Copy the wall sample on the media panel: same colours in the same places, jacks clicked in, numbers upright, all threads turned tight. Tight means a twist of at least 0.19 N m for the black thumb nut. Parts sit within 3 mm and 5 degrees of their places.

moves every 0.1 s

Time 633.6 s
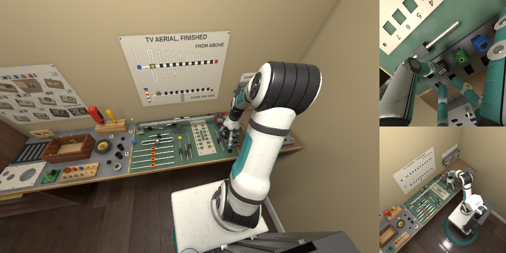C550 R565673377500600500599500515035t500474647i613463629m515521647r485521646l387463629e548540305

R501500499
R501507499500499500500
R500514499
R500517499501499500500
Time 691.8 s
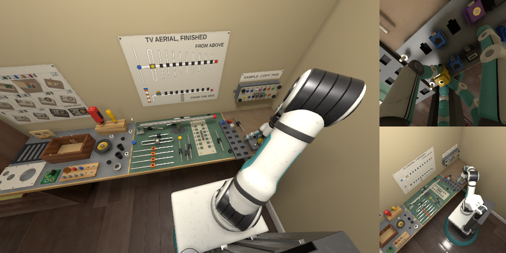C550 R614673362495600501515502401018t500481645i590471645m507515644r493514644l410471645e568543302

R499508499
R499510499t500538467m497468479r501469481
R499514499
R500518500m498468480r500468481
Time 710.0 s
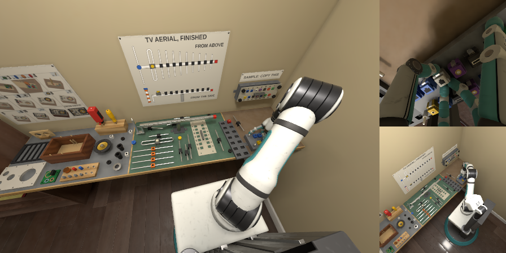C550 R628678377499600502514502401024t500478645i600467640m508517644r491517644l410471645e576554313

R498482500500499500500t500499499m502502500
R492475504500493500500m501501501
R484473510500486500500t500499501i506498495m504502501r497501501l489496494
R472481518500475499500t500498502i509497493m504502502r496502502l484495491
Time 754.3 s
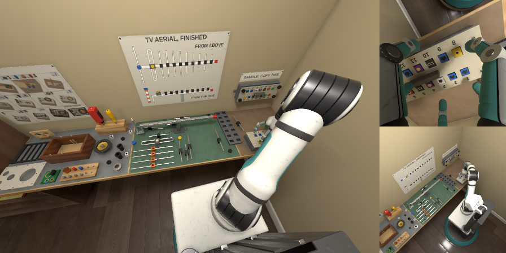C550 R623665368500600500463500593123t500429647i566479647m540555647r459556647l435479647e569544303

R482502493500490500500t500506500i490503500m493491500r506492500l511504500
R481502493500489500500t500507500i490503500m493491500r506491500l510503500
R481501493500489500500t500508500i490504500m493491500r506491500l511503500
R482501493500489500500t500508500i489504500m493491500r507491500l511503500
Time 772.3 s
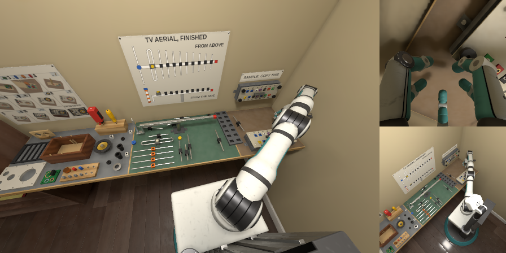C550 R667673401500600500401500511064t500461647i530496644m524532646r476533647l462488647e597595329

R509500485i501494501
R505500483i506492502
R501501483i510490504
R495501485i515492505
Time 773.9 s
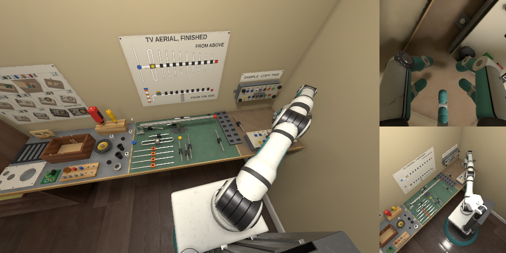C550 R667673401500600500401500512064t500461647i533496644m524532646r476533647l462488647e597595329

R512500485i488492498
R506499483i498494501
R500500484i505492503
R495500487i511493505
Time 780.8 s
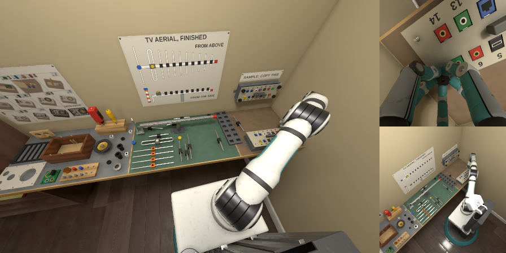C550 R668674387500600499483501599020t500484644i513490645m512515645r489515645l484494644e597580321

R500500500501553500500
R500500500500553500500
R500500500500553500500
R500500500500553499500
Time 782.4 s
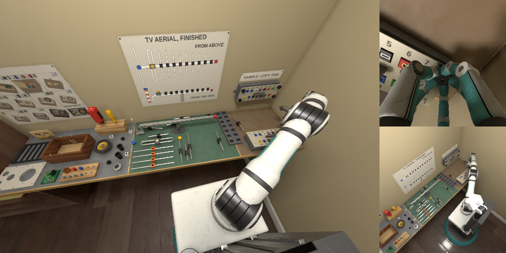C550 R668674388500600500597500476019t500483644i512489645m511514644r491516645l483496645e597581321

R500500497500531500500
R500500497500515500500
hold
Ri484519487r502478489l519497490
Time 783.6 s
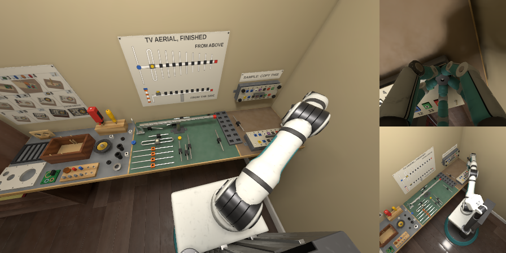C550 R668674388500600500536501407019t500483645i513490646m510514644r490516645l483495645e597580321

Rm489491492r502478488l519497489
hold
R499500498499511500500
R499500498499528500500
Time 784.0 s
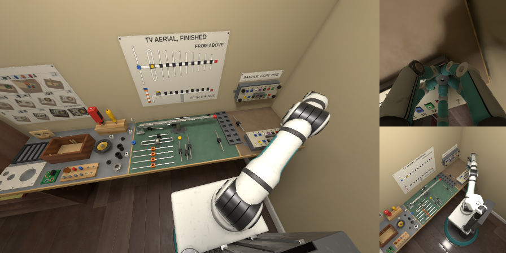C550 R668674388500600500531500405019t500483645i513490646m510514644r490515645l483495644e597581321

R499500498500539500500
R499500498500542500500
R499500497500532500500i483519486r507484490l519496490
R500500497500515500500i484521486m485492491r509487491l519495490
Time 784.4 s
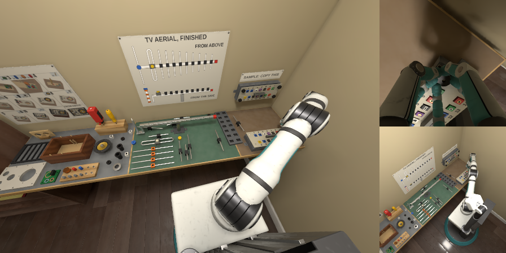C550 R668674388500600501477501403019t500485643i511490645m513514645r482504642l488490642e596581321

R499499496r513497495l512504493
Ri486519487r515498495
Ri485519487r516498495l511505494
R499499495500505500500t500506497i485518487m483491491r517498495
R499499495500510500500i484515487m485489491r516497494l510505494
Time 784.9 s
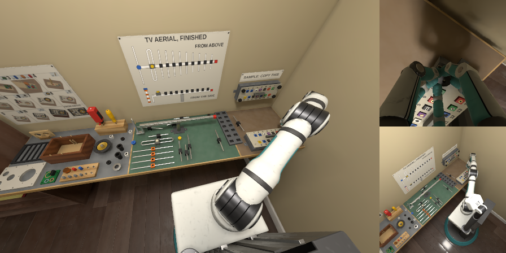C550 R668674388500600501474501403018t500486643i510490645m514515645r483506643l488491643e596580321

R499499495500510501500t500503499i492506495m492495496r506497497l505502497
Rt500500499i500501500m499500500r500499500l500499500
Rt500500499i501501500m499501500r499499500
Rt500500499i502502500m499502500r499500500l500500499
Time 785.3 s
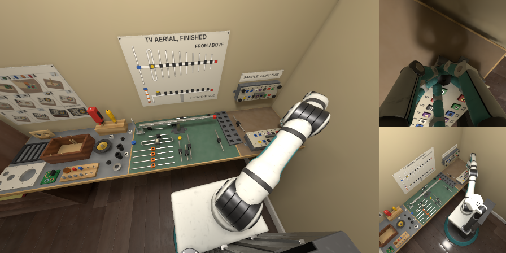C550 R668674388499600501466501406021t500483644i511487645m516514645r482506643l486490644e597580321

Rt500500499m499503499r499501499l500500499
Rt500500499i502503499m499503499r499502499l499500499
Rt500495499i506502499m502506500r498506500l494499500
Rt500490501i514500500m503508501r499512503l488500502
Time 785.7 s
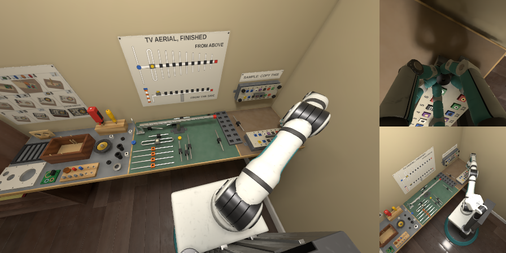C550 R668674388499600501466500406024t500482644i514487645m515516644r482507642l485489643e597580321

Rt500488502i516503501m503507502r500513504l487501503
Rt500492503i513503501r501511503l491501503
Rt500498502i505503501m501504502r501507502l496501502
Ri500501501r501506502
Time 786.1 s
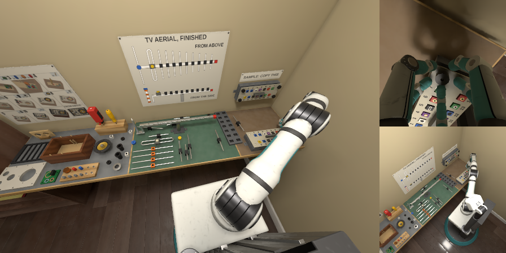C550 R668674388499600500466500406040t500471647i529491646m518523646r483520645l472490646e597581321

R499499499t500501500m501503502r500506502
R499498498m501503501
R499493498m501503501r499505501
R499486498t500499500m501503501r498505501
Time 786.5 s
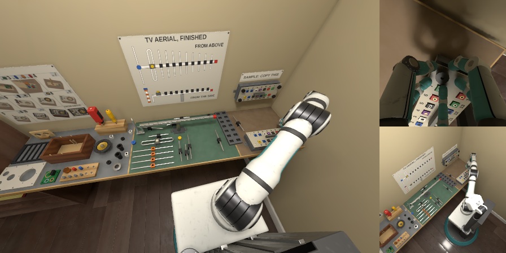C550 R668672387499600500466500406044t500471646i528491647m518526647r483525647l472491646e596580321

R494482492500498499500t500496500i503499500m502503500r497505500l496499500
R486485481499495499500t500492500i507498500m504505499r495505500l493498500
R474488483499482500500t500490500i510497500m506507499r494506500l490497500
R462491497499463500500t500489500i511497500m507508500r493507500l489497500
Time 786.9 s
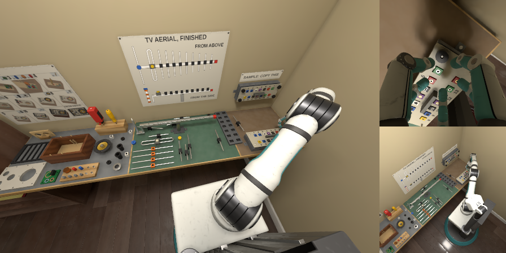C550 R660666383500600500485500401060t500462646i535489647m523531646r478531647l465489646e592569317

R455494509498450499500t500489500i511496500m507509500r493508500l488496500
R453494513498446499500t500489500i511496500m507509500r493509500l488496500
R453494513497445500500t500489500i512496500m507510500r493510500l488496500
R453494513497445500500t500489500i512496500m507510500r493510500l489496500
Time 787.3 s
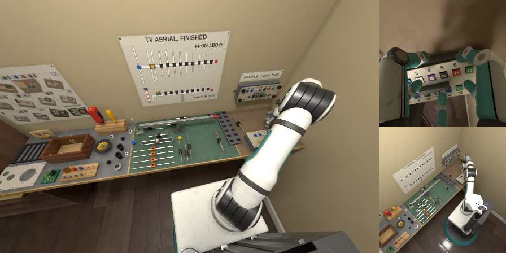C550 R640664388503600497562496422086t500449647i548484647m531542647r470541647l452484647e581560318

R453494513497446500500t500488500i512496500m507510500r493510500l489496500
R453493513497446501500t500488500i511497500m507510500r493510500l489496500
R452493513496446501500t500488500i511497500m507510500r493510500l488497500
R453494512496446501500t500489500i511497500m507510500r493510500l488497500
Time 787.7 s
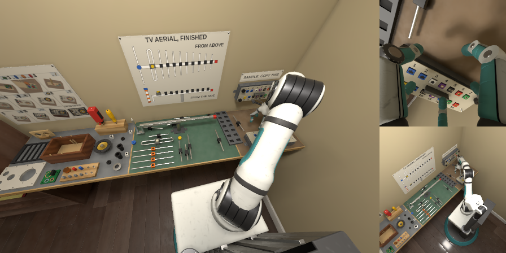C550 R620662395506600495599494492115t500434647i561480647m539554647r462553647l438480647e571555319

R453494513496446502500t500489500i512496500m507510500r493510500l489497500
R453493513495446502500t500489500i512496500m507509500r493510500l489496500
R453494513495446502500t500489500i511496500m507509500r493509500l489496500
R453494513494446502500t500489500i511496500m507509500r493509500l489496500
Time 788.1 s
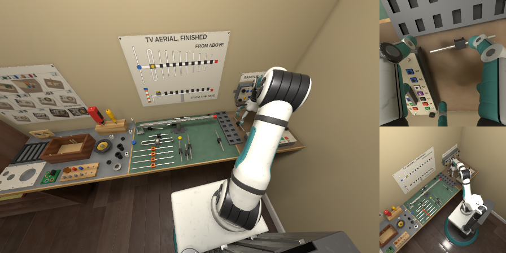C550 R602660400508599494580497559140t500422647i574476647m547564647r454563647l426476647e561552320

R453494513494446502500t500489499i511496499m506509499r493509499l489496499
R453494513494446503500t500492500r495507500l492497500
R454494512494446503500i504499500r497504500
R454494513493446503500m501501500r499501500
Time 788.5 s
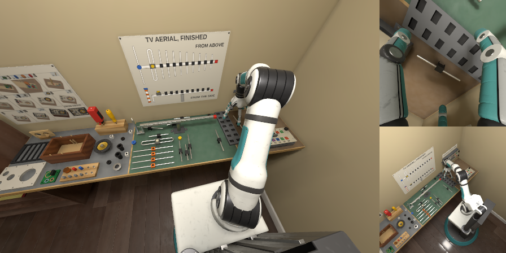C550 R582658406511599492511507599158t500410647i585472646m552572646r447573647l414472647e553551322

R453494513493446503500
R453494513492446504500
R455495513492447504500
R457496513492448504500
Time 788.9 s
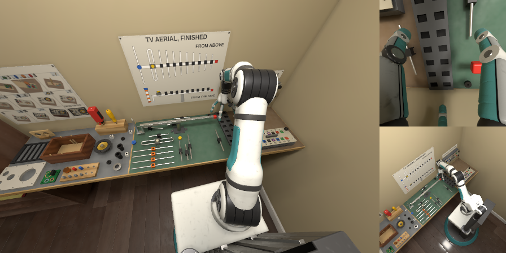C550 R562656412513599490436516575158t500410647i585472647m553573646r447573647l415472647e545553325

R467507510494458503500
R481522507497475502500
R495533504499489501500
R503538502
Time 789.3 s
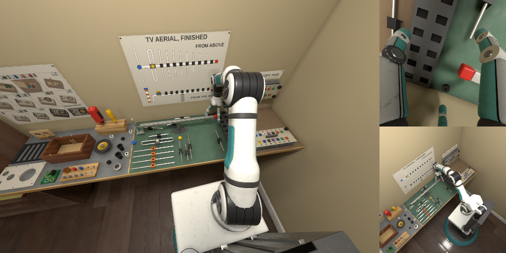C550 R552664416515598490410518540158t500410647i585472647m553573646r447573647l415472647e541557330

R505534501
R504524501
R502513500
R501505499
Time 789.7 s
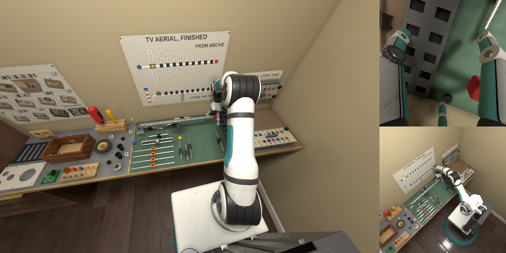C550 R553676416515598490410518540158t500410647i585472647m553573646r447573647l415472647e541562334

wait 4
R501499500
hold
hold
R501499500500499500500
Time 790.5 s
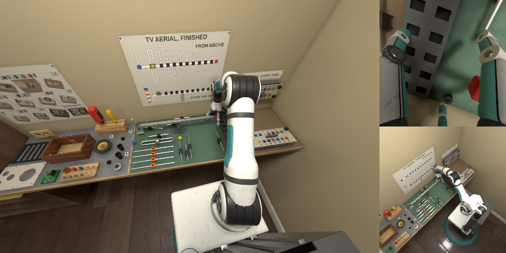C550 R554676416515598490410518540158t500410647i585472647m553573646r447573647l415472647e541562335

R505500505502494501500
R509503510504490501500
R508510508504492501500
R504516504502496500500
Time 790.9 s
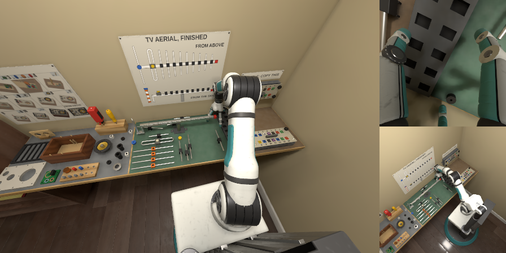C550 R556679420514599496406515530158t500410647i585472647m553573646r447573647l415472647e543563335

R501517500
R500513499499498499500
R500503499495494496500
R499494498491491494500
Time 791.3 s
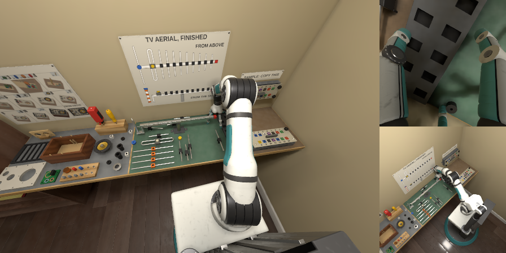C550 R556683420517598493405519525158t500410647i585472647m553573646r447573647l415472647e542567338

R496493493492493495500
R494496489495497497500
R492496487495501498500
R491495487494504498500r502500500
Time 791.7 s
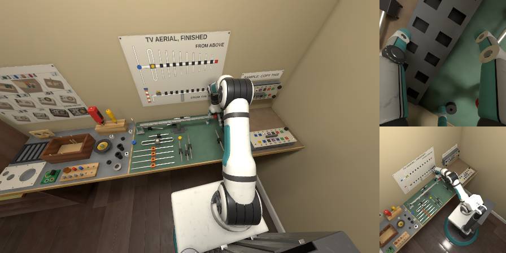C550 R554681416523596484405526519158t500410647i585472647m553573646r446573647l415472647e539567339

R489496488496507496500
R488496489499509493500
R489497489501509492500r502501500
R490498490501508493500
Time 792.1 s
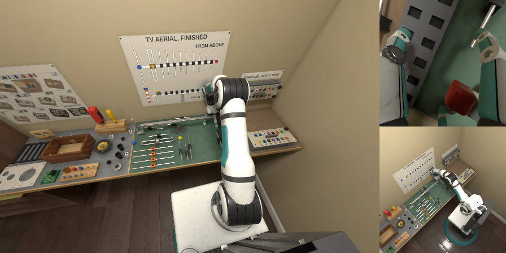C550 R549679411530593480411535530158t500410647i585472647m553573646r446573646l415472647e536566338

R494498494500505496500
hold
Rr502500501
R501500499500500500500
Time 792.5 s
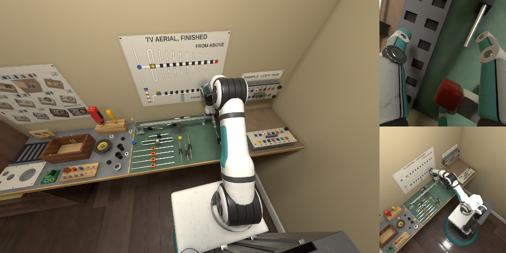C550 R548679410531592479413537533158t500410647i585472647m553573646r447573646l415472647e534566338

hold
hold
R501500500
R502499501
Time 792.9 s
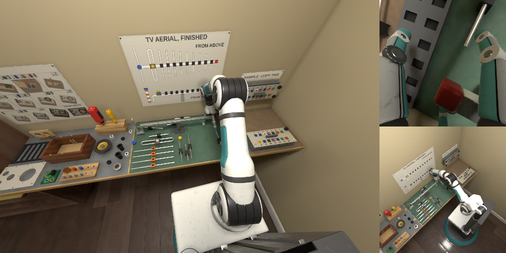C550 R548679411531593479413537533158t500410647i585472647m553573646r448573647l415472647e534566338

R502495501
R502491501r500499500
R503487502r499499500
R504486504
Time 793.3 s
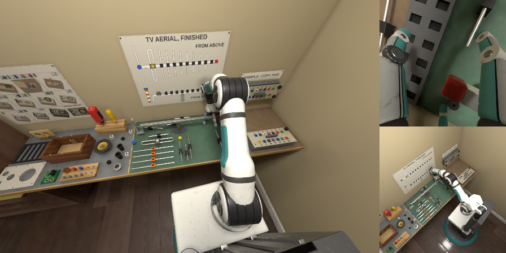C550 R549675412531592479413537533158t500410647i585472647m553573646r448572647l415472647e535566337

R503487503
R503489501
R510493501
R519498502
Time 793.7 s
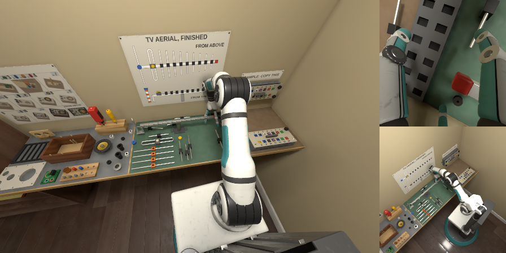C550 R552671413532592479413537533158t500410647i585472647m553573646r448572647l415472647e536565337

R528501503
R534501505
R537501505
R535501504
